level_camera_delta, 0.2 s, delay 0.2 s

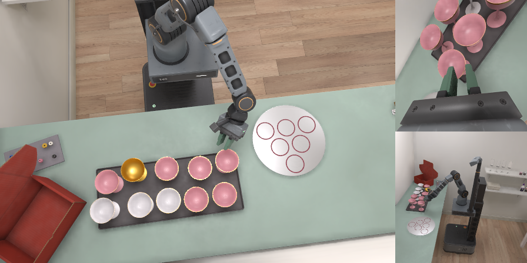R 102 1000 228, -28 71 -64, -77 22 59, 21. Base. Camera 1165, 0 96 26, 100 0 0

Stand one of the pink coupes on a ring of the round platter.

R490528484500498500500 B500500500
